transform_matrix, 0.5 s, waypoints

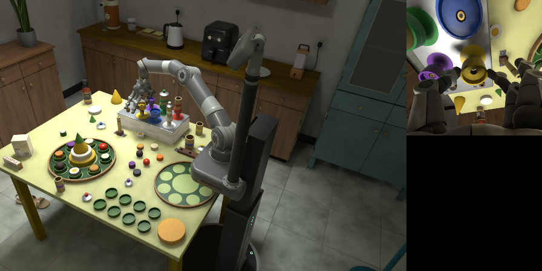R 780 -266 1042, 12 3 -99, 19 98 5, 54, tips 0 -40 176, 30 95 176, 0 37 178, -30 104 173. Base. Camera -352 1101 2133, 35 -72 -60, -87 -49 8
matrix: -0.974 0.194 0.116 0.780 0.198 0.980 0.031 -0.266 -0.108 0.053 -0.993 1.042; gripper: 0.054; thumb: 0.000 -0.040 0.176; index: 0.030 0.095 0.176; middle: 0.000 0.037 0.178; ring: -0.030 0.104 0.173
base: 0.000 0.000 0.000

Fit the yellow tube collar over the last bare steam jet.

matrix: -0.974 0.193 0.116 0.780 0.198 0.980 0.031 -0.266 -0.108 0.053 -0.993 1.027; gripper: 0.039; thumb: 0.000 -0.031 0.174; middle: 0.000 0.023 0.175
